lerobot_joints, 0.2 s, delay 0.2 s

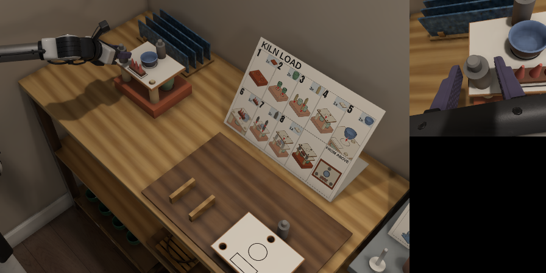R joints -65 94 90 119 -50 -52 122, 838 4 159, 79 -17 -59, -21 -98 0, 44. Torso joints 618. Base. Camera -99 -782 1154, 57 30 -77, 45 -89 -1
{"j1.pos": -65.4, "j2.pos": 93.5, "j3.pos": 90.1, "j4.pos": 119.3, "j5.pos": -49.8, "j6.pos": -51.7, "j7.pos": 121.6, "grip.pos": 40, "t1.pos": 618.0, "forward.pos": 0.0, "left.pos": 0.0, "turn_left.pos": 0.0}

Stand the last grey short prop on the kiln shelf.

{"j1.pos": -67.0, "j2.pos": 96.6, "j3.pos": 86.5, "j4.pos": 121.8, "j5.pos": -54.3, "j6.pos": -53.4, "j7.pos": 121.8, "grip.pos": 40, "t1.pos": 618.1, "forward.pos": -0.1, "left.pos": 0.0, "turn_left.pos": 0.0}
